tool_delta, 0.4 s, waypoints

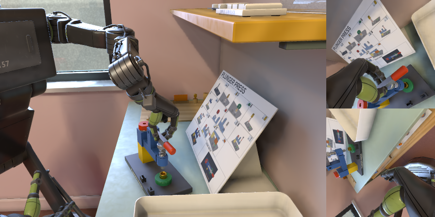R -270 403 496, 6 -17 98, 44 89 13, 96, tips 15 -12 123, 21 106 124, 4 106 125, -13 107 122, -28 104 102. L -13 335 639, -14 98 17, -90 -5 -42, 7, tips 15 -34 124, 24 -56 125, 6 -56 125, -10 -43 56, -22 -42 51. Base. Camera 504, -1 37 93, 100 3 0

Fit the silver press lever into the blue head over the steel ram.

R500500500 L500499501500500500493t502480492i498511495m499511494r500500500l500500500 B500500500
